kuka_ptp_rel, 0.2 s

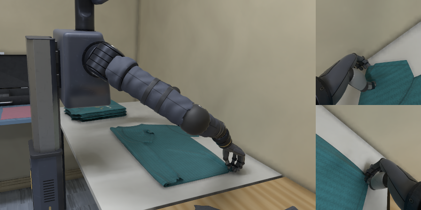R joints 55 44 -83 81 32 -44 61, 613 -250 15, 1 0 -100, 100 0 1, 0, tips 16 44 122, 22 57 125, 4 55 124, -13 52 121, -28 54 109. L joints 63 31 -84 56 46 -38 45, 712 247 39, 5 0 -100, -100 -1 -5, 52, tips 15 -13 125, 21 -80 126, 4 -80 126, -13 -81 122, -27 -83 109. Torso joints 772. Base. Camera -198 -1142 603, 43 86 -27, 90 -43 5

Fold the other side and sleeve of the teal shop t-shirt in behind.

L: PTP_REL {A1 -0.25, A2 -0.01, A3 0.01, A4 -0.09, A5 -0.21, A6 0.22, A7 0.12}
L: GRIP(52.3)
